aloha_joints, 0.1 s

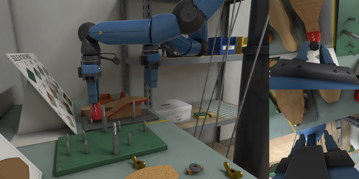R joints -22 -13 124 0 -111 22, 325 -118 945, 0 0 -100, 0 -100 0, 59. L joints -30 34 57 0 -91 17, 560 -60 918, 0 0 -100, 22 98 0, 36. Torso joints 787. Base. Camera 561 589 1083, -22 -95 -21, -97 23 -3
[-0.521, 0.596, 0.998, 0.000, -1.588, 0.302, 0.38, -0.384, -0.228, 2.167, -0.004, -1.939, 0.383, 0.63, 0.787, 0.000, 0.000, 0.000]

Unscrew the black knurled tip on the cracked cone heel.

[-0.519, 0.594, 1.000, 0.002, -1.590, -0.214, 0.38, -0.384, -0.228, 2.167, -0.004, -1.939, 0.383, 0.63, 0.787, 0.000, 0.000, 0.000]
